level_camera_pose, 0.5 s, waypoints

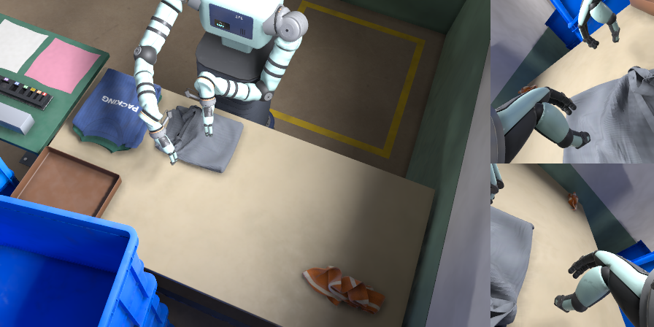R -217 1751 965, 0 100 0, 55 0 -84, 44, tips 13 11 104, 18 68 105, 4 68 105. L -74 1750 1098, 0 100 1, -19 -1 98, 44, tips 13 -11 104, 18 -68 105, 4 -68 105. Base. Camera 2671, 4 88 47, 100 -5 0
R446938491500600500555500416044t500500500i500500500m500500500 L481937524500600501481499598044t500500500i500500500m500500500 B500500500

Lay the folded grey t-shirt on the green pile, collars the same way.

R446937488500600500553500415044m499500500 L484937519500600500460500592044t500501500m500499500
